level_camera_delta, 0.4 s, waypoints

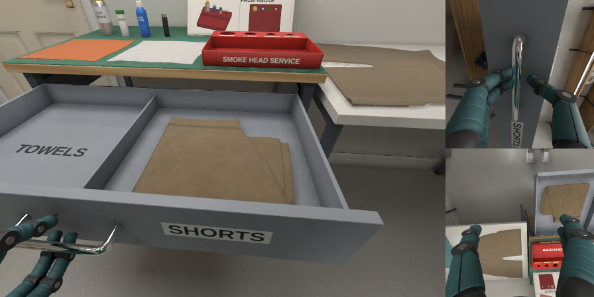R 294 -138 231, 0 100 0, -99 0 10, 126, tips 0 -75 146, 12 74 147, -12 74 147. L -230 265 133, 9 15 98, 2 -99 15, 20, tips 0 20 145, 12 -17 147, -12 -18 147. Base. Head 6 40. Camera 1040, 0 64 76, 100 0 0

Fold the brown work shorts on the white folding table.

R500500500 L500500500500500500520t500509501i500489500m500490499
